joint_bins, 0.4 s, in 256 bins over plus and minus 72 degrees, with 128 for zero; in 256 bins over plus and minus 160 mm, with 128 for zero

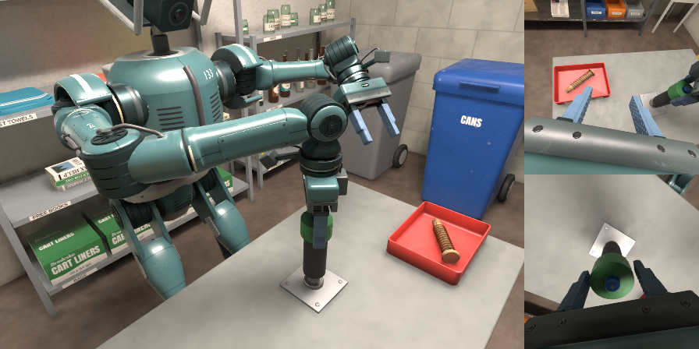R joints 93 13 -85 72 -89 97 16, 527 -33 149, 0 0 -100, -68 73 0, 69. L joints 85 61 -66 121 -111 71 40, 514 196 251, 69 -26 -68, -37 -93 -1, 60. Torso joints 326. Base. Camera 805 -431 537, -63 60 -50, 71 70 -4

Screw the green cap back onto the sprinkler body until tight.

128 128 128 129 127 128 43 159 128 128 128 128 128 128 128 140 128 128 128 128
